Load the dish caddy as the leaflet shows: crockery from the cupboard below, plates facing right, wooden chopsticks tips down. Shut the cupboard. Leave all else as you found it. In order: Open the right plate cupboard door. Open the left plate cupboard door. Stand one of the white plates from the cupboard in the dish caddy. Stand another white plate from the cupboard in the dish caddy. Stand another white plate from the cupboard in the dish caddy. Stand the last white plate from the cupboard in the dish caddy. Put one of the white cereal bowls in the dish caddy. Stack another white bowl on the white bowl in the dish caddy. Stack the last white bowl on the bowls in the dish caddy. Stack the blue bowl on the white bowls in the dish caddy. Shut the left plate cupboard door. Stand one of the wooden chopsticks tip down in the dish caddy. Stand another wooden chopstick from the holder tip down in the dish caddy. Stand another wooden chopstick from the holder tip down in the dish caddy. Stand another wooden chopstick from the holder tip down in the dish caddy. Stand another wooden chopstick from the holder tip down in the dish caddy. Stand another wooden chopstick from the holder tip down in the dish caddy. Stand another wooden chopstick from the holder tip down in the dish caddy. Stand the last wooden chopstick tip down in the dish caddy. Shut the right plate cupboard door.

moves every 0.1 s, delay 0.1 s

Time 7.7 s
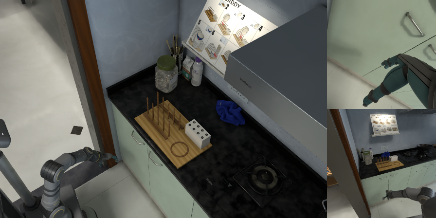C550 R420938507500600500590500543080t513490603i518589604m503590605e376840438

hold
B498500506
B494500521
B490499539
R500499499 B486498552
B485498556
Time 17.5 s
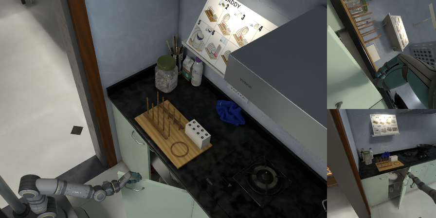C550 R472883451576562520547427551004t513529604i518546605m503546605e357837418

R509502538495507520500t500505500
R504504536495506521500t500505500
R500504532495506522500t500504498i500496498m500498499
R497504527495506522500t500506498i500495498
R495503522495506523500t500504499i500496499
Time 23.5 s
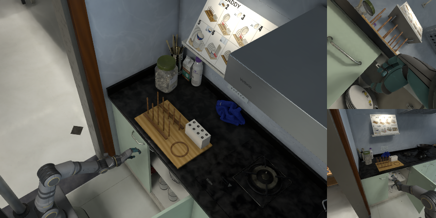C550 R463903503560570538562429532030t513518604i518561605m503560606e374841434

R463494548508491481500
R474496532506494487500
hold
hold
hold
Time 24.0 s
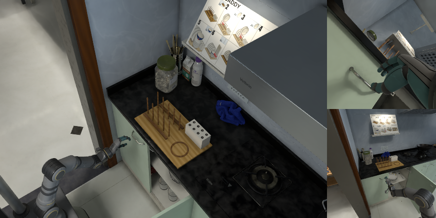C550 R451901520569551551541414530030t513518604i518561605m503560606e376845442

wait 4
R501499500
hold
hold
hold
R512508508t500501500i500499500m500499500
R522516516500499500500t500505499i500496499m500497499
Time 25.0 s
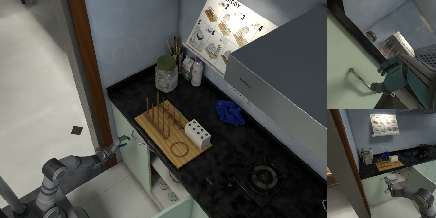C550 R451901521570550551540413530029t513518604i518561605m503560606e376845442

R528521520t500502500i500497500m500497500
R526519518t500502500m500499500
R522516515t500505499i500497499m500498499
R518513512t500499500i500499500m500499500
R511508507t500503500i500498500m500498500
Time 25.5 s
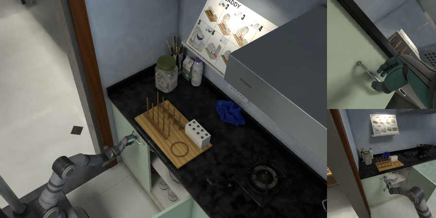C550 R461908529569550552540413530021t513523604i518556605m503557605e384852450

Rt500499501i500501501m500500501
Rt500502500i500499500m500499500
R501500500t500499500i500501500m500501500
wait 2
Rt500504500i500495500m500495500
Ri500495500
Ri500495500m500495500
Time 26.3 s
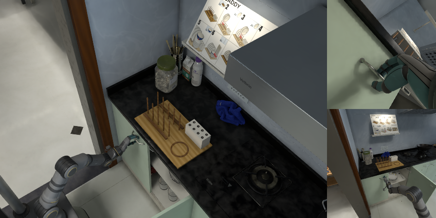C550 R463910530569550552540413530020t513523604i518556605m503556605e386854452

Rt500503500i500495500m500495500
Rt500503500i500495500m500495500
Rt500503500
Rt499503500
Rt500501500i500498500
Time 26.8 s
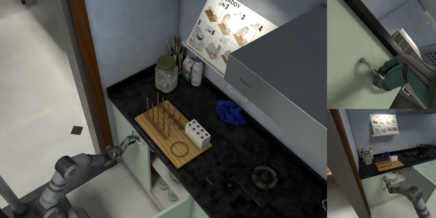C550 R463910530569550552540413530007t513528604i518548605m503548605e386854452

Rt500504499i499496499m500498499
Rt500499500i500499500m500499500
R493499496500501501500t500503499i500497499m500498499
R481499490501504503500t500507498i500495498m500498499
R469499485502506505500t501509497i499493497m500497498
R461499483503508506500
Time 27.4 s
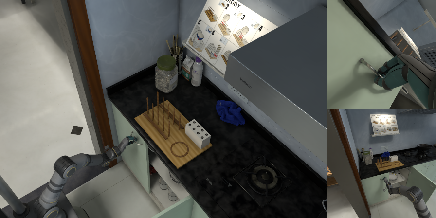C550 R460910528570551551542414529000t513534603i518546605m503546605e385853451

R455499482503509506500t500497502i500502500m500502501
R451499483504509506500t500498501i501500500m500502501
R448499485504510506500t500503499i500497499m501500500
R447500487505510507500t501506498i500494498m501498499
R447500490505510506500t501504498i499495498
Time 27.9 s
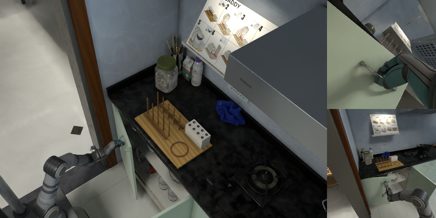C550 R443910522571554546551416519000t513533604i518546605m503546605e376847447

R449500493505510506500i500496499m500499500
R451499496505510505500t500503499i500497499
R454499498505509505500t500505499i500496499
R463499499505507504500m500499500
R478499499t500504499i499497499
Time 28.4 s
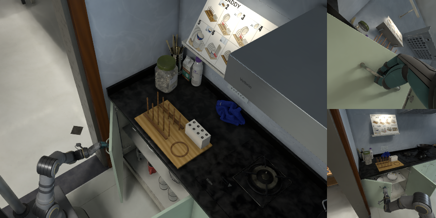C550 R421910519572557540560420506000t513534603i518544605m504544604e368844446

R491500499t500501500i500499500m500501501
hold
Rm499500500
Rt500501500
Ri500499500
Rt500501500i500499500m501500500
Rt500499500i500501500m501501501
Ri500502500m501502501
Rt500498500i500503500m500503500
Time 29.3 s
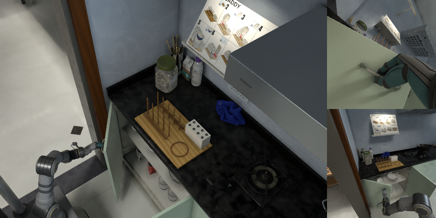C550 R416910518572557539562421501000t513532604i518545605m504545605e367844447

Rt500497500i500503500m500504500
Rt500493500i500507500m500507500
Rt500491500i500509500m500509500
Ri500508500m500509500
hold
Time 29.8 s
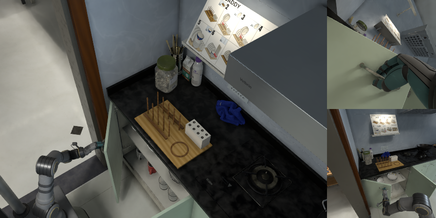C550 R416910518572557539562421501016t513525604i518553605m504553605e367844447

Rm500502500
hold
R499497499m500499500
R491485496500498500500
R483471493501494501500t500502500i500498500m500498500
R487461497503488502500m499500500
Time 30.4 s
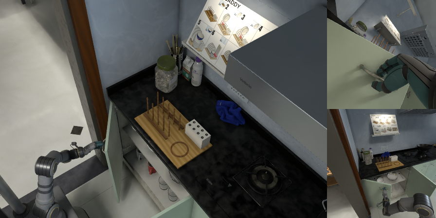C550 R415909518572557539562421501021t513522604i518556605m504556605e366844446

R497457503504482502500t500507499i499496499m500499500
R507458509504478503500t500503500i500496500m500496500
R511460510503477504500t500501500i500499500m500499500
R514465509500479505500t500504499i500497499m500498499
R516470507497480506500t500502500i500497500m500496500
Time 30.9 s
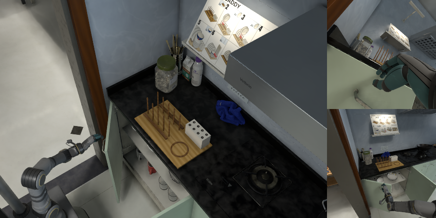C550 R413890521556557560563424515013t513527604i518552605m504553605e358838427

R519476506494483507500t500502501
R523481505491485508500t500501501i500498501
R528487503488488509500t500503500i500496500m500496500
R532492501486490510500t500504500i500495500m500496500
R534497498483492510500t500504500i500495500m500496500
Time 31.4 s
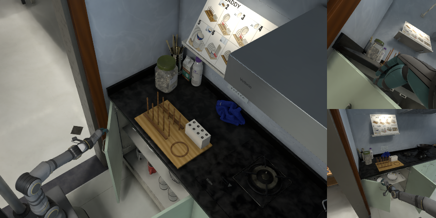C550 R421882523535569563565433538005t513530604i518548605m504548605e354837419

R535501495482494511500t500504500i500495500m500495500
R533503492481494511500t500504500m500495500
R531504490481494512500t500501500i500498500m499500500
R525504489480494513500t500505498i499495498m500499499
R520503489480494514500t501510497i499492497m500498499
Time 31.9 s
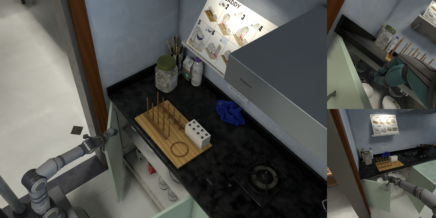C550 R434883521517588545568457559000t513534605i518543606m503543605e360837424

R514501490479496514500t501511496i499491497m500496499
R510500490479498513500t501504499i500497499m500499500
R506499492478501511500
R504500493477503508500
R500504497478504506500e518508519
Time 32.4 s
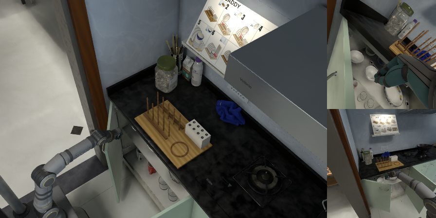C550 R439884516498599516571490570000t512535604i518541605m503542605e368839431

R495511499480504504500
R487525500486503502500t501504499
R478536500493500501500
R464532499497495500500
R453519499500492500500i500499500
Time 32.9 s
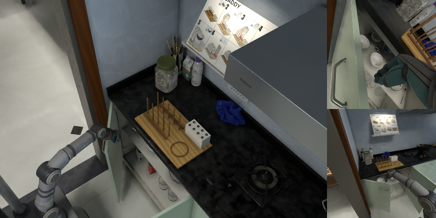C550 R434893515494600494574509567000t512534605i518541605m503542605e372841436

R445506500500490500500
R441503501500489500500t501503499
R441500503500488500500
R442500506500487500500
R444499510500487501500
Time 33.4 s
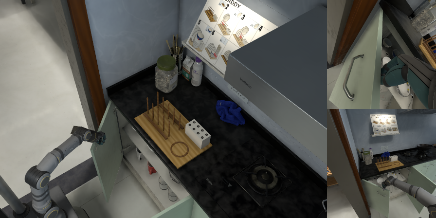C550 R414896515495600493564508576000t512535604i518543606m503542605e362838429

R447500512499488501500
R452499514499489501500
R456500515500490501500i500497499
R462499514500491500500t501505498i499496498m500498499
R466500514500492500500t502509496i499493497m500497498
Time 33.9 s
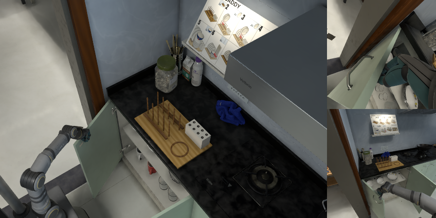C550 R390896520496600492549509587000t512535604i518542606m503542605e358837426

R471500513500493500500t502511496i499493497
R476500512500494501500i499492497
R484500509m501498499
hold
Rt502506498i499495498m500499500
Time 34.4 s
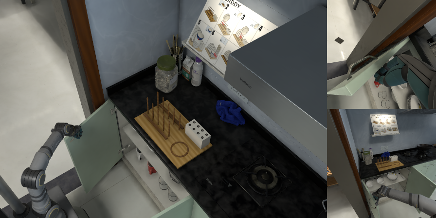C550 R379896525497600491541509591000t512537604i518542605m504542604e357837427

Rt501502499i499498499m500499500
Rt501502499m500499500
Rm500499500
R510498494501501500500
R524495485501502500500t501503499
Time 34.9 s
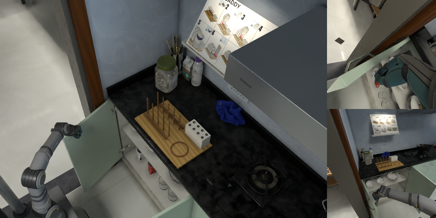C550 R379896525497600492541509591000t512536604i518542605m503542605e358837428

R534498482502506501500t501502499i500498499
R533505488503513501500t500499500i500501500m500502500
R528514496504518502500t500495500i501506500m500505500
R523519501505521503500t500494500i501507500m500506500
R523520501506522503500t501494500i500506500m500506500
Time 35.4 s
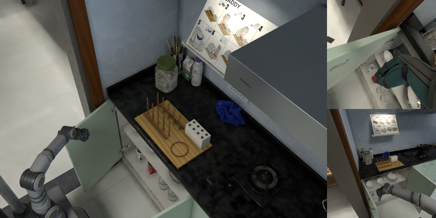C550 R390898521494600496554506584000t512533604i518545605m503545605e357837425

R523520500507522503500
R524520499507522503500t500497500i499502500m500503500
R525520497508522504500t500499501
R525520496508522504500
R526520494508522504500
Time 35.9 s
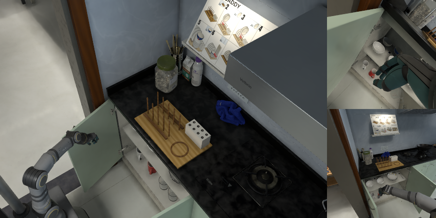C550 R400906521489599509578503563010t512528604i518550605m503550605e359838428

R525520493508522504500
R526520491508521504500
R526520490509521504500
R527520488509521505500
R528519487510521505500
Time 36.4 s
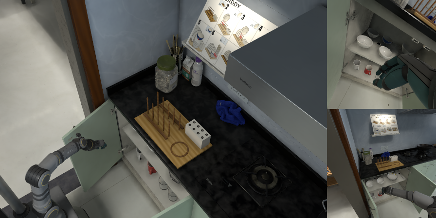C550 R411915519488596524593502536010t512528605i518551605m503550605e362838430

R528519485510520506500
R529519484511519506500
R529519483512519506500
R529520481513518507500
R529520480513517508500
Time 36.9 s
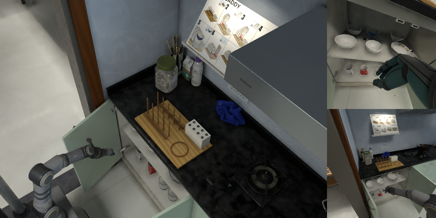C550 R423923513490590542599507509010t512528605i518551605m503550605e365839432

R524516482511514507500
R515510489
R507503495503504502500
R502500499
hold
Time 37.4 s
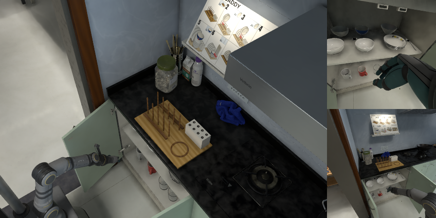C550 R430928508490584554599515495010t512528605i518551605m503550605e368840434

hold
R506518491495498501500t500499500i500501500m500501500
R511537481490495503500m500502500
R515551470487491504500i500501500
R514552464487488503500t500498500i500502500
R513549458490486501500i500501500
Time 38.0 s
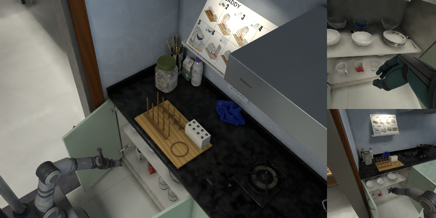C550 R432938503486588546599517498012t512527605i518551605m503552605e373842436

R511546454494484500500i500502500m500501500
R509543450498483500500i500501500
R507540448500482500500t501499500i500501500m500502500
R503539446502482500500
R499538445503482499500t500499500i500501500
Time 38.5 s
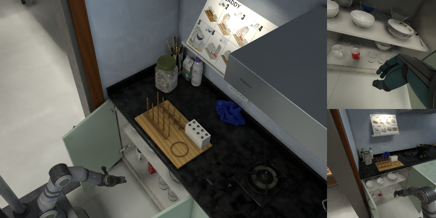C550 R437957484476591533596518519015t512525605i518554605m503553605e386846435

R497537444503483498500t500499500e531519491
R496536444503484497500
R497536444504485494500
R499533447504487493500
R500524462503491494500
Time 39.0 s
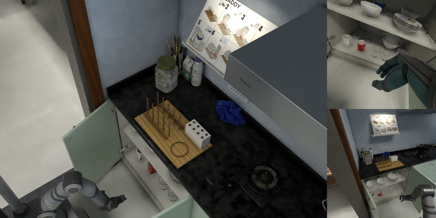C550 R436973460472591531589513543017t513524605i518554605m503554605e400855431

R500512480
hold
hold
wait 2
R500497500
R500493500e499493501
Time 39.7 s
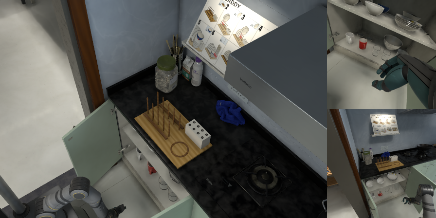C550 R436979451474591531586507551017t513524605i518554605m503554605e406860427

R500486500e500486501
R501480500e501479501
R501474500e500474500
R500468500e497469499
R500466500e496467499
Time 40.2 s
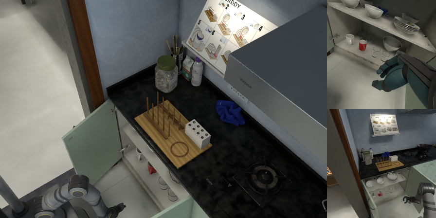C550 R436974451474591531586507550017t513524605i518554605m503554605e405854427

R500468500e497469500
R500471500e499472500
R500473500e500473500
R500473500e500473500
R500474500e500474500
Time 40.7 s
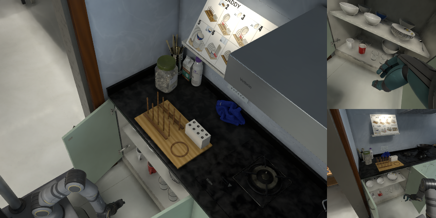C550 R436960451474591531586507550017t513524605i518554605m503554605e404842427

R500475500e500475500
R500476500e500475500
R501476500e501476500
R501475500e500474500
R500475500e500475500
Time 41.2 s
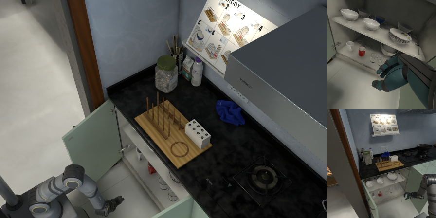C550 R436949451474591531586507550017t513524605i518554605m503554605e404831427

R500474500e499474500
R500476500e501475500
R500474500e501474500
R500473500e500473500
R501473500e500473500
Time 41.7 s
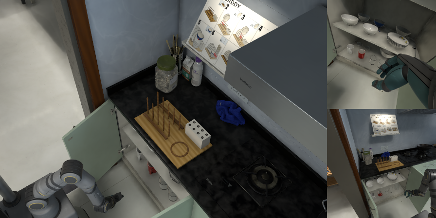C550 R436939451474591531586507550017t513524605i518554605m503554605e405820427

R501474500e500474500
R500475500e501475500
R500477500e502476501
R500482500e504481501
R501489500e504488501
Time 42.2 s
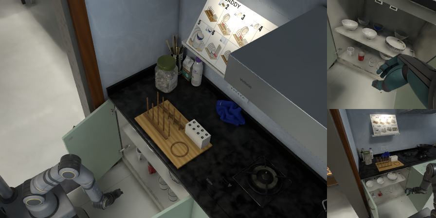C550 R436928451474591531586507550017t513524605i518554605m503554605e405809427

hold
hold
hold
hold
B506500500
B518499500
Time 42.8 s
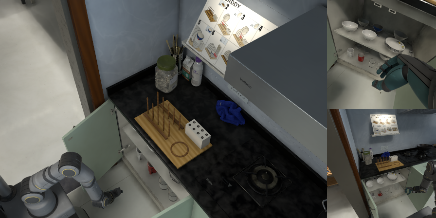C550 R436925451474591531586507550017t513524605i518554605m503554605e406807427

R501500501 B531499500
B543498500
B553498500
B561498500
B565498501
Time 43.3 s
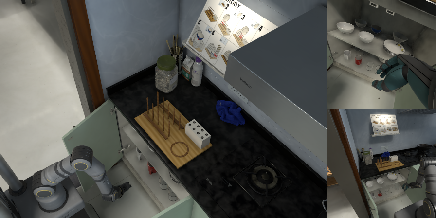C550 R450925460474591531586507550017t513524605i518554605m503554605e420807437

B567497501
B566497500
B563497500
B557498500
B548498500
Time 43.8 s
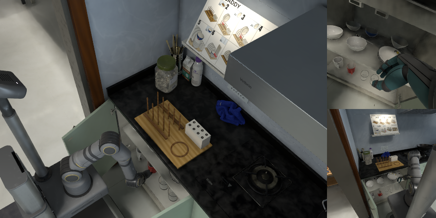C550 R478925480474591531586507551017t513524605i518554605m503554605e447806456

B537499500
B524499500
B511500500
hold
hold
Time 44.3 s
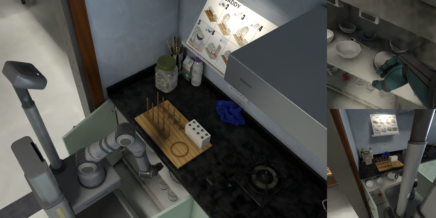C550 R492925489474591531586508551017t513524605i518554605m503554605e461806466

hold
hold
R507510487502498493500
R515520475503496486500
R522527471504496480500
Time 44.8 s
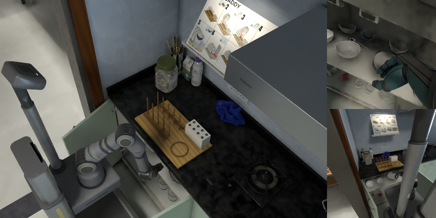C550 R492926487477592532586504552017t513524605i518554605m503554605e461807465

R524527478503496477500
R524526489502498476500
R523525497500500476500
R523523506498502476500
R522521513497503476500
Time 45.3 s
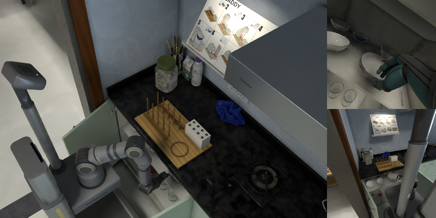C550 R503938481506594535580475555018t513524605i518554605m503554605e471823460

R522519520495504476500
R520516523494505478500
R514510519495504484500
R507505511
hold
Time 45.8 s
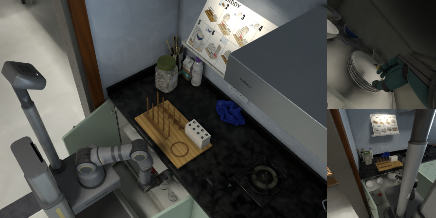C550 R512944488535590527572455553018t513524605i518554605m503554605e475836464

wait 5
R500499501
hold
hold
R508517508
R514534514
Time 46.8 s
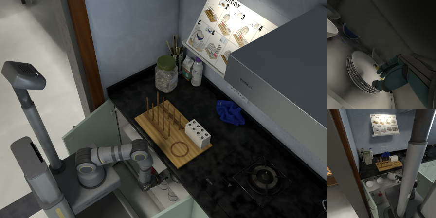C550 R512944489536589527572455553018t513524605i518554605m503554605e475837465

R516541516
R513533512
R508519507
hold
hold
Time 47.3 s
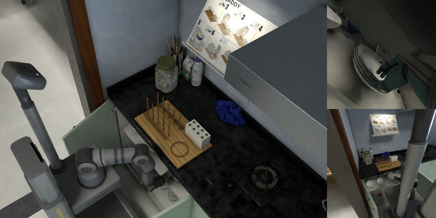C550 R517956493536589527571455553018t513524605i518554605m503554605e476850467

Rt500504500i500497500m500498500
Rt500506500i500495500m500496500
Rt500506500i500495500m500496500
Rt500506500i500495500m500495500
Rt500501499i500495500m500495500
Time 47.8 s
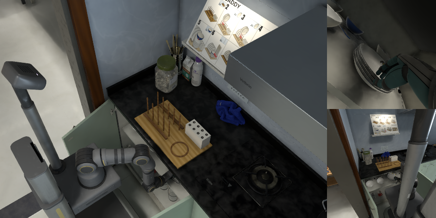C550 R518958494536589527572455553011t513528605i518551605m503552605e476850467

Rt500500499i500495500m500495500
Ri500494500m500495500
Rt500505499i500498499m500500499
Rt501510498i499497498m500500499
Ri499497498
